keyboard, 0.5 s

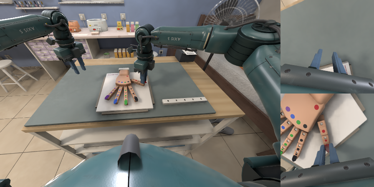R 18 313 408, -1 100 0, 46 0 89, 13. L -316 278 450, 0 100 0, 46 0 89, 30. Base. Head -4 45. Camera 376, 0 71 70, 100 0 0

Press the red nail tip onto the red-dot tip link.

R> a1 f5 x13
